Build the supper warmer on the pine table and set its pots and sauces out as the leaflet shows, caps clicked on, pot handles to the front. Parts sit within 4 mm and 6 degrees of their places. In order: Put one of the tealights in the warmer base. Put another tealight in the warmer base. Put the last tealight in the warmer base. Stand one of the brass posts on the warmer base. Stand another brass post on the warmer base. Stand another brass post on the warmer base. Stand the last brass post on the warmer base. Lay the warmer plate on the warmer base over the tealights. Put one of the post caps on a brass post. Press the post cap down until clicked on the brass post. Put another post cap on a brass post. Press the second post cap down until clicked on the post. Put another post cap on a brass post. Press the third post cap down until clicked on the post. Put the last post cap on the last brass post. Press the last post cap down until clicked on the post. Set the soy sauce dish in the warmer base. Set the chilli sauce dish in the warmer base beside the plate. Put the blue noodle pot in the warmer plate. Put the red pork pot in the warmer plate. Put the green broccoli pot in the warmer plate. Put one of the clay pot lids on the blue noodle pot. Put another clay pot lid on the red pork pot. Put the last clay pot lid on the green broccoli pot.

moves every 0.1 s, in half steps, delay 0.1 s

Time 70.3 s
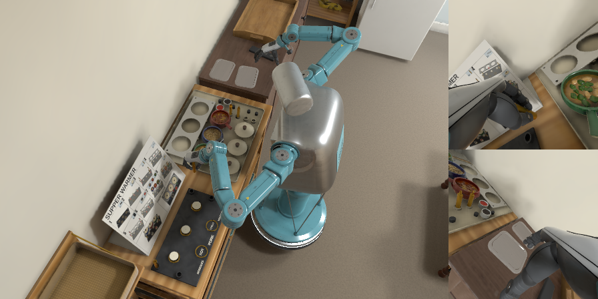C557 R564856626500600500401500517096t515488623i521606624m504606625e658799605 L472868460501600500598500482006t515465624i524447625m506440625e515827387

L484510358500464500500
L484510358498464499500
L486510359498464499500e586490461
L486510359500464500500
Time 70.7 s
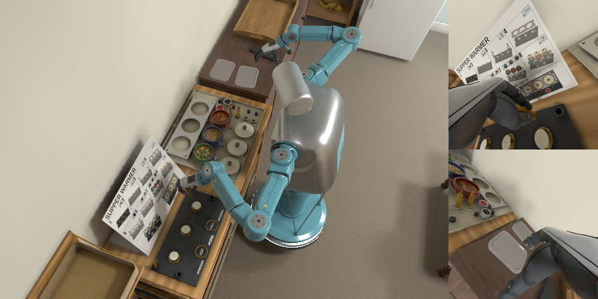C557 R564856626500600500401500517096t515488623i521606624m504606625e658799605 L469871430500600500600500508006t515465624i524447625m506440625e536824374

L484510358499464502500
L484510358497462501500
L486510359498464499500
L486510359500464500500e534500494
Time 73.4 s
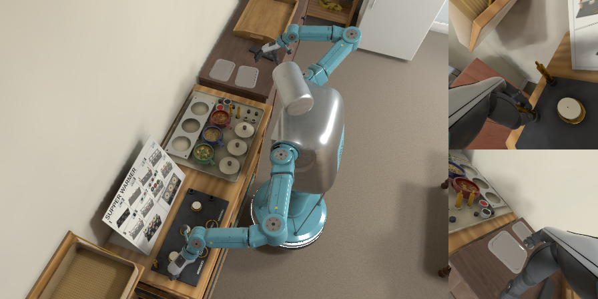C557 R564856626500600500401500517096t515488623i521606624m504606625e658799605 L462885350500600500570500571006t515465624i524447625m506440625e551822370

L500510500
L500510500e500508500
L500508500
hold
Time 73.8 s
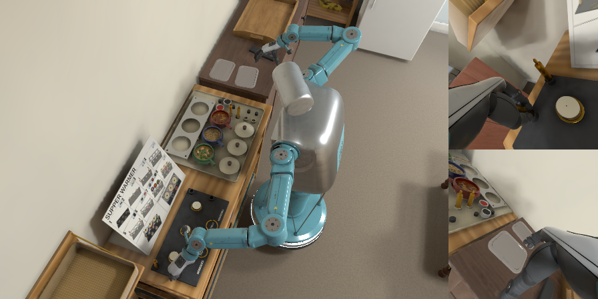C557 R565856626500600500401500517096t515488623i521606624m504606625e658799605 L462887350500600500570500571006t515465624i524447625m507440625e551822370

L500500500
hold
hold
hold
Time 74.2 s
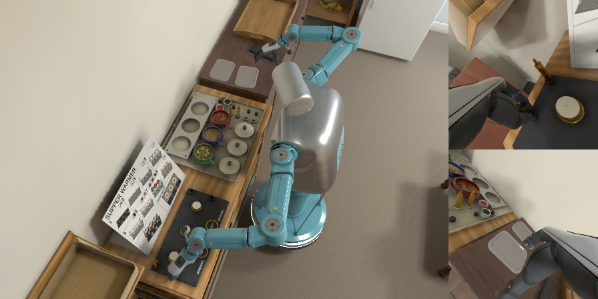C557 R565856626500600500401500517096t515488623i521606624m504606625e658799605 L462887350500600500570500571006t515465624i524447625m507440625e551823370

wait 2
Lt501489497i499504499m499507497
L502500501t501495499i499502500m500503499
L502498501t500501500i500500499m501500500
Li500499500m500499500
L500496500t500502500i500498500m500498500
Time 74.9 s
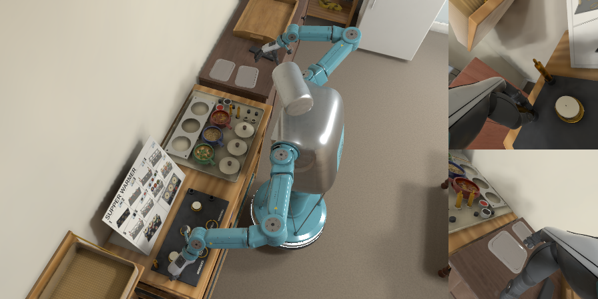C557 R565856626500600500401500517096t515488623i521606624m504606625e658799605 L462887350500600500570500571008t515466625i524447626m507440625e551823370

L500494500t500502500i500497500m500498500
L500492500t500503500i500496500m500497500
L500488500t500508500i500488500m500492500
L500482500t500512500i500484500m500487500
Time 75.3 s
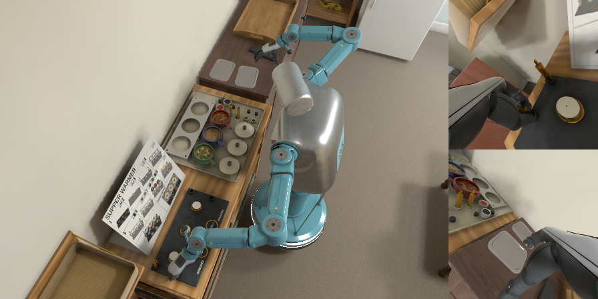C557 R565856626500600500401500517096t515488623i521606624m504606625e658799605 L462886350500600500570500571013t514468625i524444625m507437625e551823370

L500476500t501512500i500484500m500488500
L500466500m499493500
L501452503m499498500
L501436512500502500500
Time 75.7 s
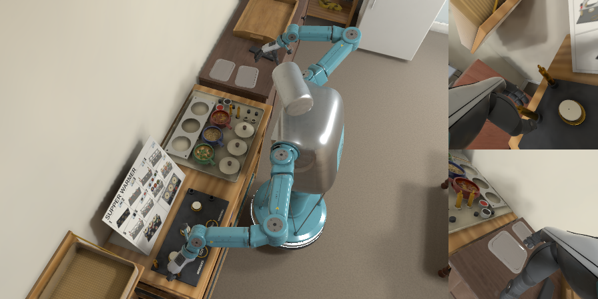C557 R564856626500600500401500517096t515488623i521606624m504606625e658799605 L462881350500600500570500571040t515480625i524426625m507424625e552822369

L504420539500510500500
L507414571500522500500
L512428603500530500500
L516452622501532498500e507504499
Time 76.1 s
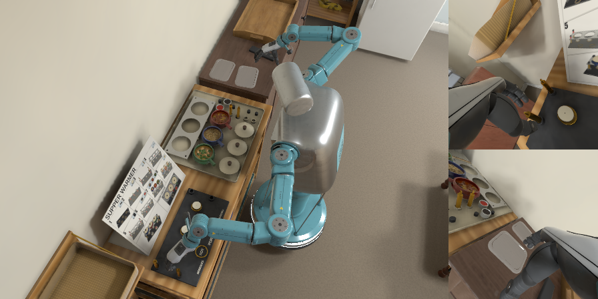C557 R564856626500600500401500517096t515488623i521606624m504606625e658799605 L463865358500600500575500566043t515482625i524425626m506424625e555821369

L517474636501534498500e500504500
L514488641503536499500e488506501
R500500500 L516498642501536498500
L516502642501536498500
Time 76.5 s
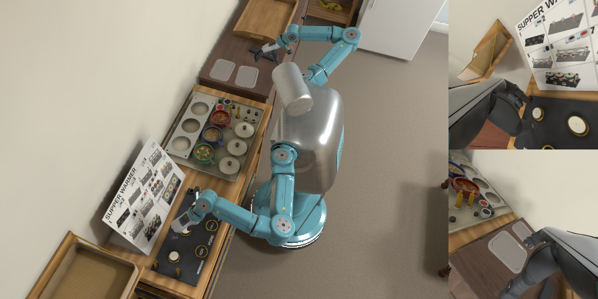C557 R564856626500600500401500517096t515488623i521606624m504606625e658800605 L466858385500600499589500546043t515482625i524425626m506424625e555821369

L518506643501534498500
L517506644503534499500
L518504643503534499500
L517504640503536499500
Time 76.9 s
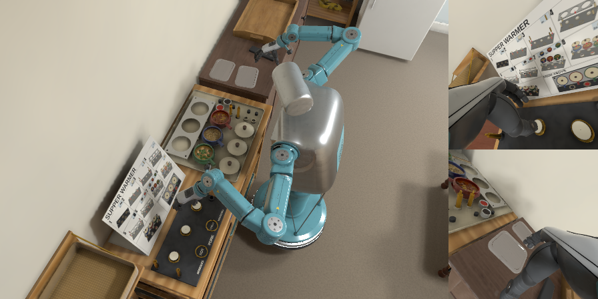C557 R564856626500600500401500517096t515488623i521606624m504606625e658799605 L469858414500600499597500523043t515482625i524425626m506424625e546822371

L517504640500536500500
L517504640500534500500
L517504640503534499500e402508558
L519506641503536499500
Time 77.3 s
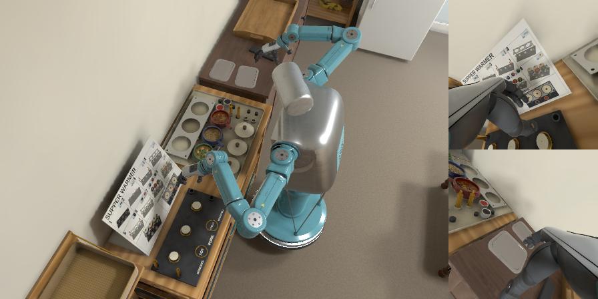C557 R565856626500600500401500517096t515488623i521606624m504606625e658799605 L472859444500600499600500498043t515482625i524425626m506424625e528824378

L527504638500536500500
L535506635500534500500
L544504633502534501500e421506595
L555504629503536499500e431502602
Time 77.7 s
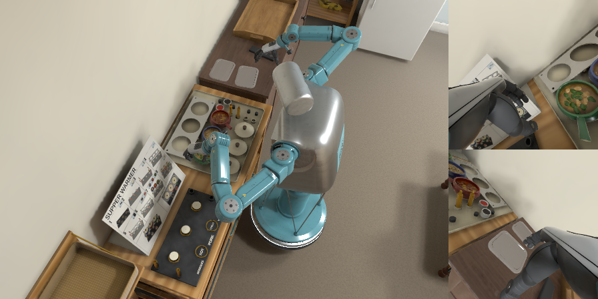C557 R564856626500600500401500517096t515488623i521606624m504606625e658799605 L477860472500600499596500473043t515482625i524425626m506424625e508826394

L564502624501534498500e438500606
L569502622500534500500e447500614
L574504620502534501500e458500619
L574504620502534501500e468500622
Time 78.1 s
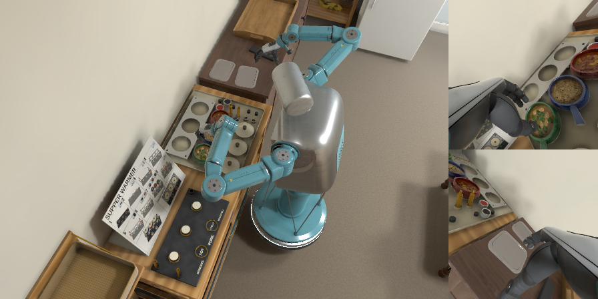C557 R564856626500600500401500517096t515488623i521606624m504606625e658799605 L490861499500600499587500450043t515482625i524425626m506424625e494827417

L573504619501534498500e478500624
L573504619501534498500e490500626
L574504620502534501500e501500622
L574502620502536501500e511500620
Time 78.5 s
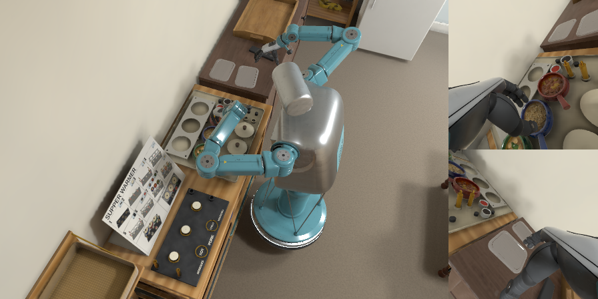C557 R564856626500600500401500517096t515488623i521606624m504606625e658799605 L505862524500600499572499431043t515482625i524425626m506424625e489826443

L575504619503536499500e521500616
L572506617503534499500
L562514604502528501500
L552526583502522501500
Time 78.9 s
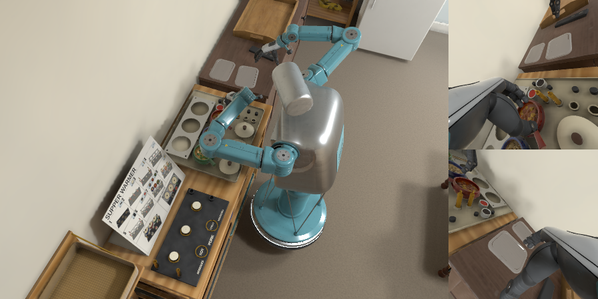C557 R564856626500600500401500517096t515488623i521606624m504606625e658799605 L520863549500600499553499415043t515482625i524425626m506424625e493826468

L530536549503514499500
L511538518
L499524502
L498510499
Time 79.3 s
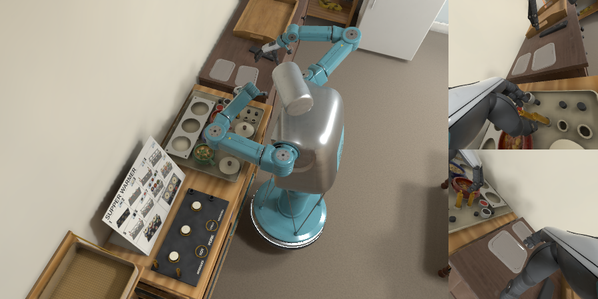C557 R565856626500600500401500517096t515488623i521606624m504606625e658799605 L527869561500600500543500410043t515482625i524425626m506424625e497830478

L498502499500500500500
hold
hold
L495508502500506500500t500493500i500506500m500505500
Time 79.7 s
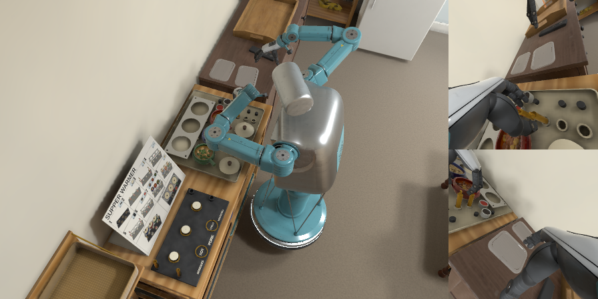C557 R565856626500600500401500517096t515488623i521606624m504606625e658799605 L527870561500600500543500410043t515482625i524425626m506424625e497831478

L492520503500510500500
L492540503500508500500t500493500m500505500
L497554501t500494500i500506500m500505500e499524493
L500562500t500495500i500506500m500505500
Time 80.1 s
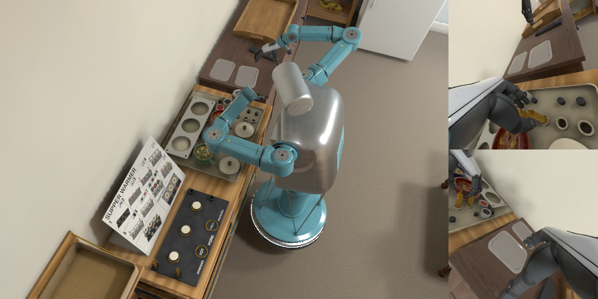C557 R564856626500600500401500517096t515488623i521606624m504606625e658799605 L526876561500600500538500408030t515475625i524431626m506429625e497833476

L500560500t500495500i500506500m500505500
L500548500t500495500i500506500m500505500
L500530500t500495500i500506500m500505500
L500514500t499495500i500506500m500505500
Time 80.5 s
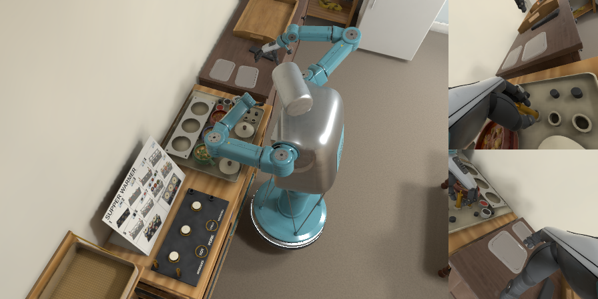C557 R564856626500600500401500517096t515488623i521606624m504606625e658800605 L526887561500600500538500408018t516469625i524438626m506435626e497840475

Lt499495500i499506500m500505500
Lt500499500i499502500m500505500
Lt500500499m500505500
Lm500505500
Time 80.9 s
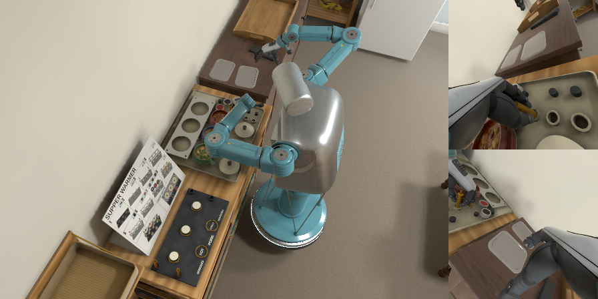C557 R565856626500600500401500517096t515488623i521606624m504606625e658799605 L526888561500600500538500408011t515467625i524441626m506441626e497841475

Lm500506500
Lt501495499i500504499m500501499
Lt501490498i500505498m500501498
Lt501488497i499506498m500502498
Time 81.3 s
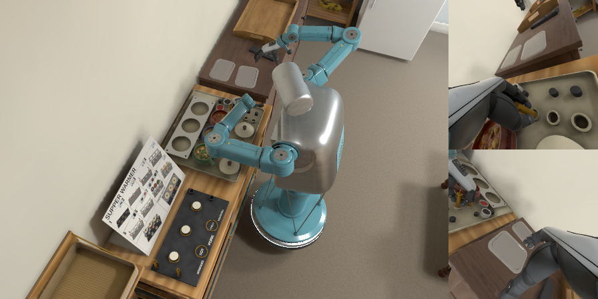C557 R565856626500600500401500517096t515488623i521606624m504606625e658799605 L526888561500600500538500408010t515468625i524442626m506445626e497841475

Lm500503498
hold
Lt501491498
Li499507498
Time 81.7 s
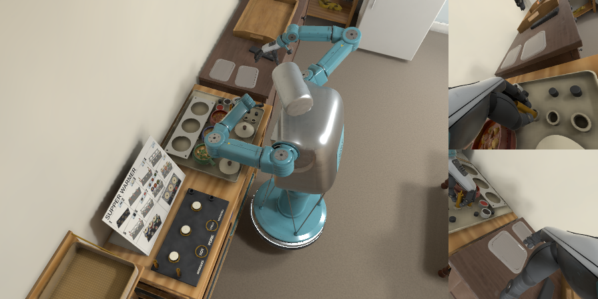C557 R565856626500600500401500517096t515488623i521606624m504606625e658799605 L526888561500600500538500408008t515466624i524442626m506444625e497841475

L500492500
L500476500
L500452500
L500428500
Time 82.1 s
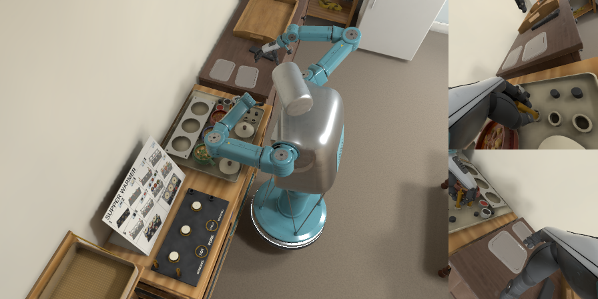C557 R564856626500600500401500517096t515488623i521606624m504606625e658800605 L526885561500600500538500408008t515466625i525442626m506444625e497840475

L491412485e489446490
L478410457t502489496i498507497e478444461
L461430422t502488496i498508497m500504498e468460426
L449464397500498500500e465486394
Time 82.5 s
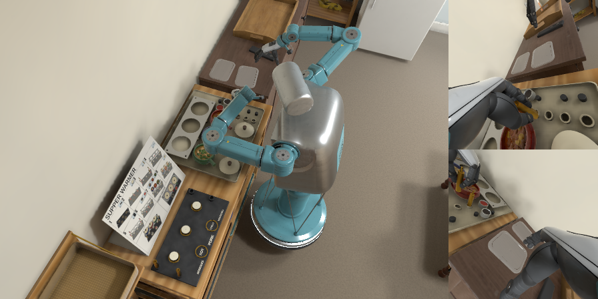C557 R565856626500600500401500517096t515488623i521606624m504606625e658799605 L523868556500600500538500408007t515466624i525442626m506444625e495830472

L439490384e472502370
L437502378498498499500e482508357
L438506377e496510352
L438508377498498499500e511510348
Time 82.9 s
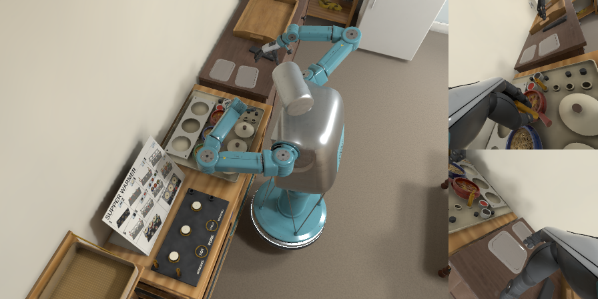C557 R565856626500600500401500517096t515488623i521606624m504606625e658799605 L511865532500600501539501408007t515465624i525442626m506444625e489829447

L438506377e528506350
L440506377498498499500e543502355
L440506377e558498360
L439506379498498499500e569494369
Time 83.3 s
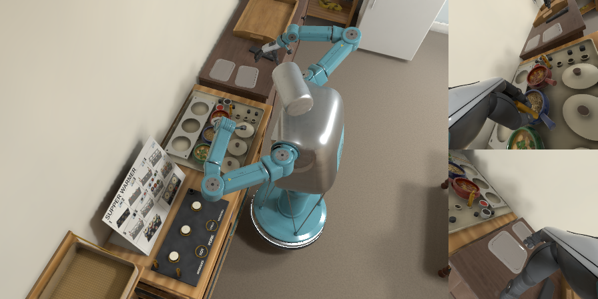C557 R564856626500600500401500517096t515488623i521606624m504606625e658799605 L499867506500600501540501409007t515465624i525442626m506444625e495831416

L439506379e579492382
L439506379t503488496i497509497
L439504379500498500500
L437504378
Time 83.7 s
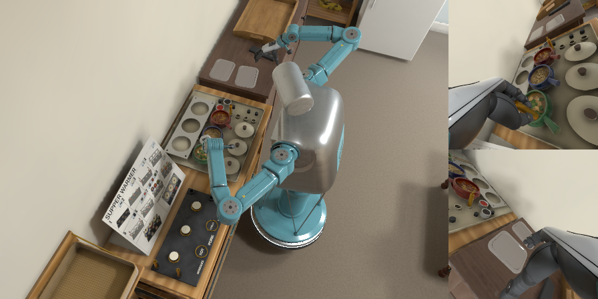C557 R564856626500600500401500517096t515488623i521606624m504606625e658799605 L486868481500600500541500409007t515465624i524442626m506444625e511829391

L439508379498498499500
L440514382
L447528396
L457542416
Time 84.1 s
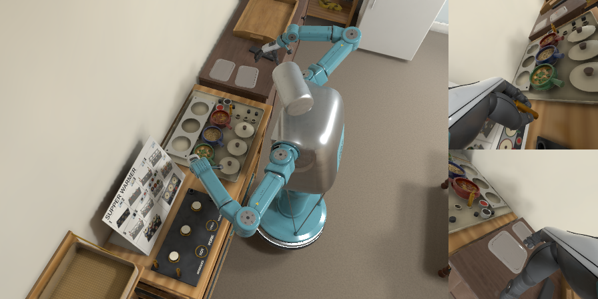C557 R564856626500600500401500517096t515488623i521606624m504606625e658799605 L474870456501600500543500410007t515465624i524442626m506444625e526827379

L473548444499498502500
L487544472
L495530491
L498516499
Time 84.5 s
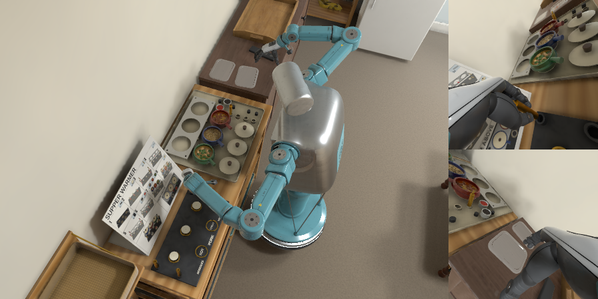C557 R564856626500600500401500517096t515488623i521606624m504606625e658799605 L469878446500600500543500410007t515465624i524442626m506444625e531826376

hold
hold
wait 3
L500502500
L500508500
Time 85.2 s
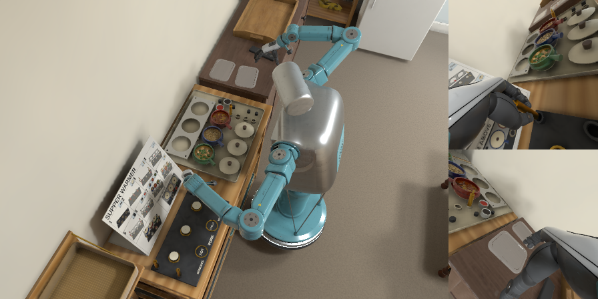C557 R564856626500600500401500517096t515488623i521606624m504606625e658799605 L469881446500600500543500410007t515465624i524442626m506444625e531827376

L501512498
L501512498
L500510500
L500510500
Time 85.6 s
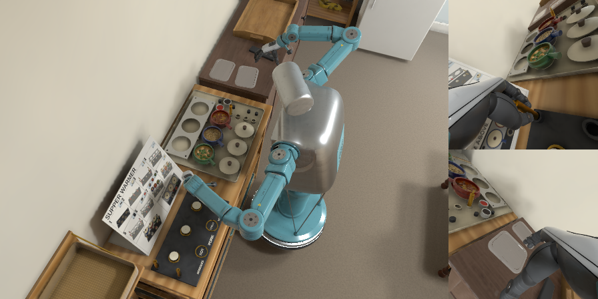C557 R564856626500600500401500517096t515488623i521606624m504606625e658799605 L469883445500600500543500410007t515465624i524442626m506444625e531827376

L500512500m500503499
L500512500
L500512500
L500510500
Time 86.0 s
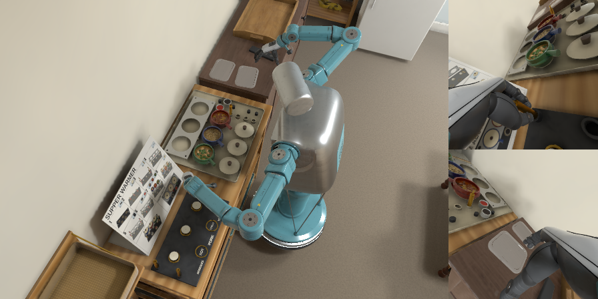C557 R564856626500600500401500517096t515488623i521606624m504606625e658799605 L469885445500600500543500410007t515465624i524442626m507444625e531827376

L500510500
L500506500
hold
L500504500
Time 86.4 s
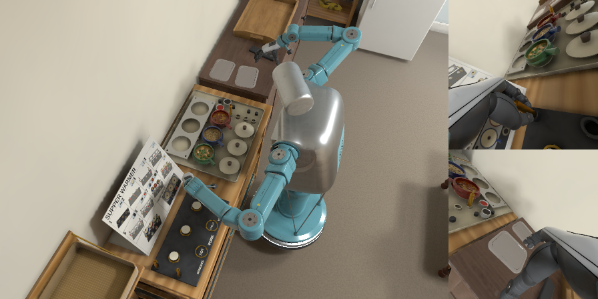C557 R565856626500600500401500517096t515488623i521606624m504606625e658799605 L469887445500600500543500410007t515465624i524442626m507445625e531828376

hold
L500500500
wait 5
L500500500t501494498i499505498m500501499
L500498500t500501500i500501500m500501500
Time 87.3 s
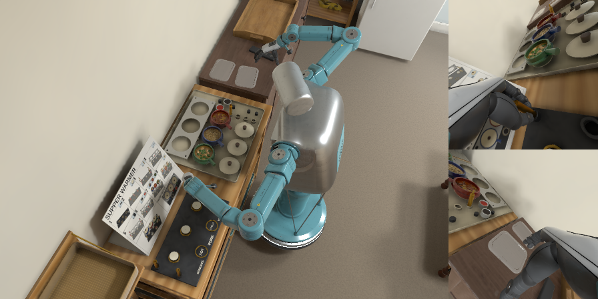C557 R565856626500600500401500517096t515488623i521606624m504606625e658799605 L469887445500600500543500410007t515465624i524442626m507445625e531828376

Li500499500m500499500
L500496500t500501500i500498500m500498500
L500494500t500501500i500498500m500497500
L500490500t500502500i500497500m500496500
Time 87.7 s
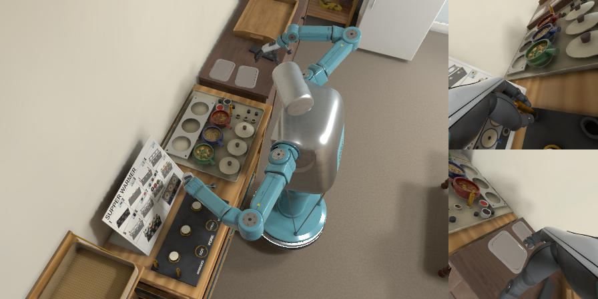C557 R564856626500600500401500517096t515488623i521606624m504606625e658799605 L469886445500600500543500410012t515468624i524440626m507443625e531827376

L500486500t500508499i499491499m500490500
L500482500t500513500i500487499m500485500
L500476500t500513500i500487499m500485500
L503470503t500508500
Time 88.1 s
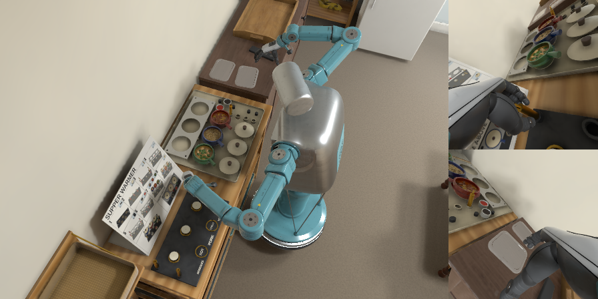C557 R565856626500600500401500517096t515488623i521606624m504606625e658799605 L469883445500600500543500410031t515477624i524430625m507431625e531827376

L513468519500502500500
L528470539500504500500
L548476568500506500500
L564482591500506500500
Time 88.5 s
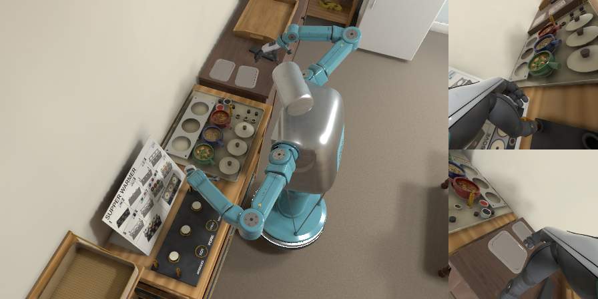C557 R564856626500600500401500517096t515488623i521606624m504606625e658799605 L473877451500600500542500409043t515482624i524424625m507424625e531826376

L569486607500508500500
L570484616501508498500
L567484621501508498500e420522562
L564484624500508500500e410520580
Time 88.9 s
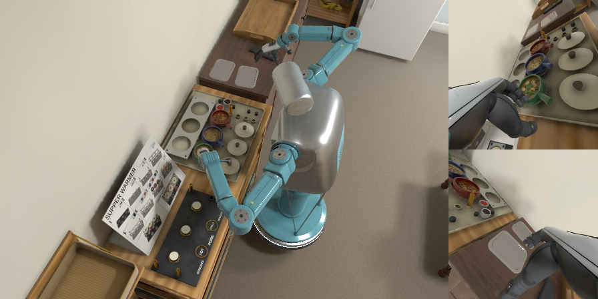C557 R565856626500600500401500517096t515488623i521606624m504606625e658799605 L487873474500600500537500407043t515482624i524424625m507424625e522830382

L561486625500508500500
L558486626501508498500
L556484627503508499500
L555484629502508501500
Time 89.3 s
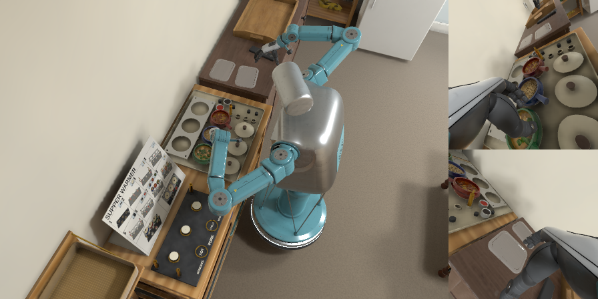C557 R564856626500600500401500517096t515488623i521606624m504606625e657799605 L499870500500600500531499405043t515482624i524424625m507424625e502834402

L552484630500508500500e448498650
L547484632500508500500e463490651
L541484631502508501500e480488647
L537486634502510501500e495490643
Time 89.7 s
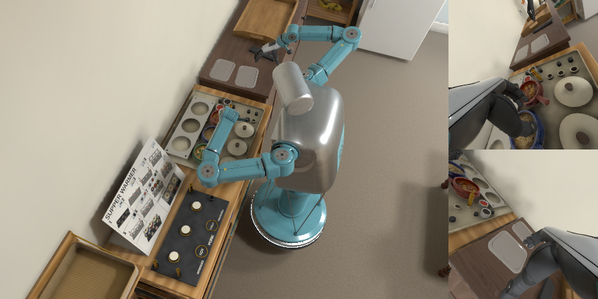C557 R565856626500600500401500517096t515488623i521606624m504606625e658799605 L509867527500600499526499403043t515482624i524424625m507424625e491834433

L532486636502510501500e510486637
L527488632502508501500
L519500617502506501500
L514516594503506499500
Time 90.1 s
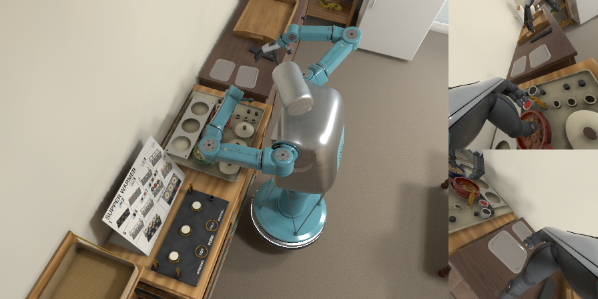C557 R565856626500600500401500517096t515488623i521606624m504606625e658799605 L515864555500600499520499402043t515482624i524424625m507424625e492831462

L507528556
L502534521
L497524501502500501500
hold
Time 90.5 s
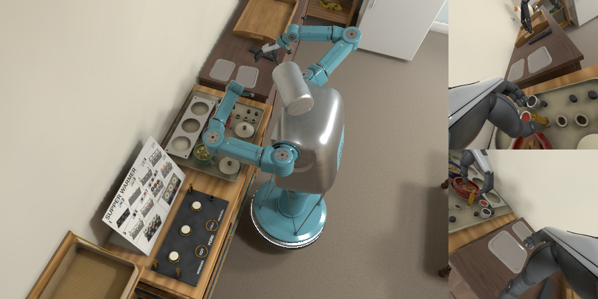C557 R565856626500600500401500517096t515488623i521606624m504606625e658799605 L517870565500600500518500402043t515482624i524424625m507424625e496834474

L498502499
hold
hold
L497508501t500495500i500504500m500504500
L495520502
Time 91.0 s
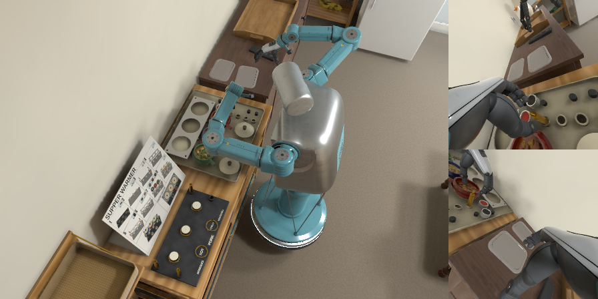C557 R564856626500600500401500517096t515488623i521606624m504606625e658799605 L516870565500600500518500402043t515482624i524424625m507424625e496835473

L495540502i500504500m500504500
L499554502t500496500i500504500m500504500
L500562500i500504500m500504500e503530493
L500560500t500497500i500504500m500504500e503528493
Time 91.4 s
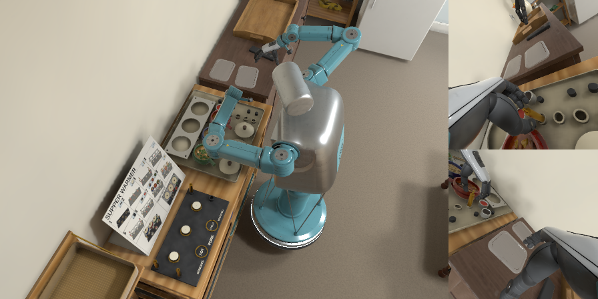C557 R564856626500600500401500517096t515488623i521606624m504606625e658799605 L516879565500600500518500402032t515477624i524429625m507430625e496839473

L501548498t500497500i500504500m500504500e504522495
L500530500t500497500i500504500m500504500
L500514500t500497500i500504500m500504500
Lt500497500i500504500m500504500
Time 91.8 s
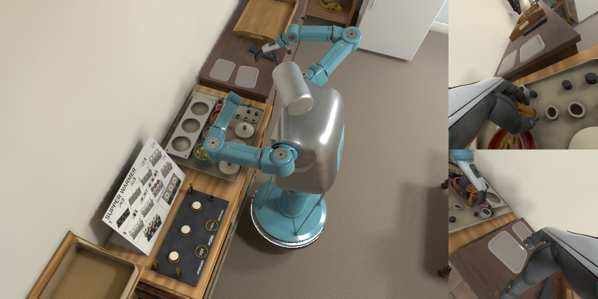C557 R565856626500600500401500517096t515488623i521606624m504606625e658799605 L516888565500600500518500402024t515473624i524434625m506434625e497843472

Lt500496500i500504500m500504500
Li500504500m500504500
Lt500496500i500504500m500504500
Lt500496500i500504500m500504500
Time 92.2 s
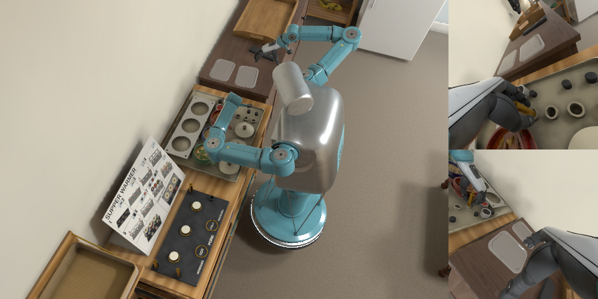C557 R565856626500600500401500517096t515488623i521606624m504606625e658799605 L516888565500600500518500402016t515470624i524439625m506439625e497844472

Li500505500m500505500
Lt500496500i500505500m500505500
Lt500498500i499501500m500500499
Lt500493498i499501499m500501499
